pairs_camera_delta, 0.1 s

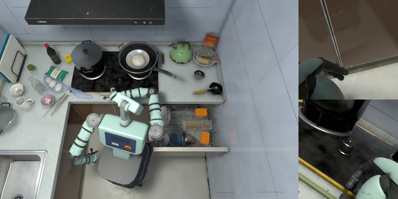R -331 -50 1748, -31 35 88, 1 -93 37, 5, tips 15 27 90, 15 53 92, 6 36 63. L -538 511 1924, 26 -18 95, 89 -35 -31, 81, tips 13 10 103, 18 -89 104, 3 -89 105. Base. Camera 2390, 0 -42 -91

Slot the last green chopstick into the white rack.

R: position x=+0 y=+4 z=+4 grip=-1 thumb thumb_x=+0 thumb_y=+0 thumb_z=+0 index index_x=+0 index_y=+0 index_z=+0 middle middle_x=+0 middle_y=+0 middle_z=-1 | L: position x=+0 y=+0 z=+0 | base forward=+0 left=+0 turn_left=+0.0
